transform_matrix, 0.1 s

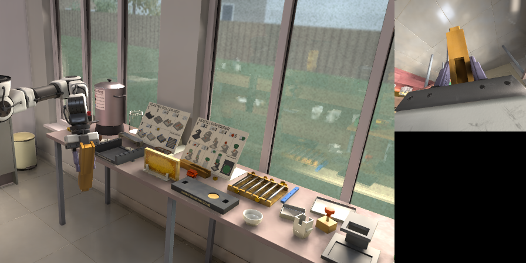R 500 -269 219, 2 -38 -93, 100 2 1, 43. Base. Camera 245 -1361 733, 53 79 -31, 84 -53 8
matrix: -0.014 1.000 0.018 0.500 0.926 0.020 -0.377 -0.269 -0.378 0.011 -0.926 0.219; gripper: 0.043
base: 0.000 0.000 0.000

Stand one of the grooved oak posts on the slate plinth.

matrix: -0.014 1.000 0.018 0.500 0.926 0.020 -0.376 -0.269 -0.376 0.011 -0.926 0.244; gripper: 0.032
